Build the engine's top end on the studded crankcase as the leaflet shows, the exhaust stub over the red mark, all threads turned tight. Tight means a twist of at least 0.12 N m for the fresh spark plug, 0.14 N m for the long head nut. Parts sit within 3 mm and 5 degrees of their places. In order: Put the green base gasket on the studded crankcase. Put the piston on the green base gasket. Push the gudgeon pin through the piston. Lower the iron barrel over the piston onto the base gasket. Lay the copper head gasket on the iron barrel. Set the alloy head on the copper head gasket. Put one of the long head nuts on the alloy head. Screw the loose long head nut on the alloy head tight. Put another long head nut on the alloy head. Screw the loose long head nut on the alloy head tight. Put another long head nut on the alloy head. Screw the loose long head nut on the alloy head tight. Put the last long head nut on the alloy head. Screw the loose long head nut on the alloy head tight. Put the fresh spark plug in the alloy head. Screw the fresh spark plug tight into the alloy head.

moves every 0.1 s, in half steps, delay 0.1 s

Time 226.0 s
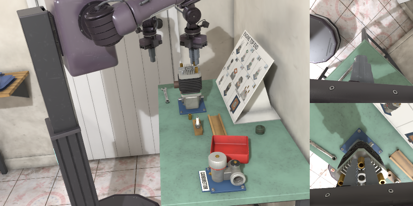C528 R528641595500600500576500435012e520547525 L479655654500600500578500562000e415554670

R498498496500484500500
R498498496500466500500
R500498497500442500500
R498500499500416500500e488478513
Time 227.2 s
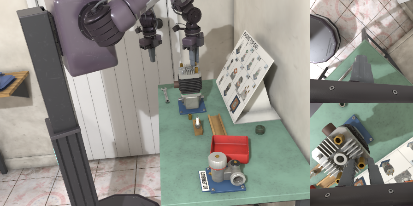C528 R528641595500600500538500593023e512533530 L479655654500600500578500562000e415554670

R498498496500384500500e502506501
R498498496500384500500e502506501
R498498496500382500500e499504504
R500498497500382500500e499504504
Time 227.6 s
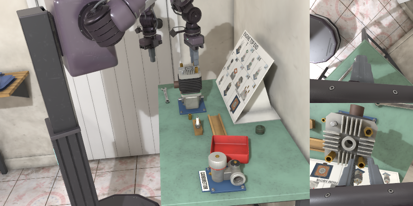C528 R528641595501600500452501588023e512533529 L480655654500600500578500562000e415554670

R500498497500384500500e498502506
R500500497500384500500e498502506
R498500496500384500500e498504506
R498498496500384500500e499504504
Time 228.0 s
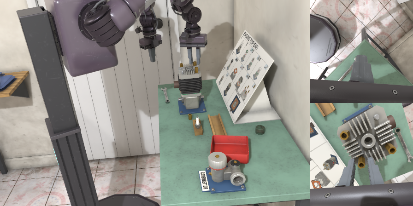C528 R528641595501600500402501518023e512532529 L479655654500600500578500562000e415554670

R500498497500382500500e501506506
R500498497500382500500e501506506
R498498496500386500500e499504504
R498498496500396500500e503510502
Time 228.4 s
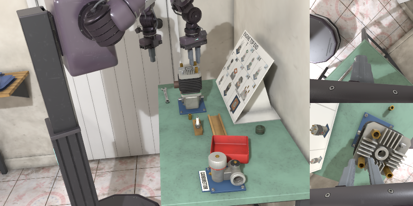C528 R528641595501600500424500435023e512532529 L480655654500600500578500562000e415554670

R500498497500410500500e501508506
R498500499500434500500
R497500498500456500500
R498498496500478500500
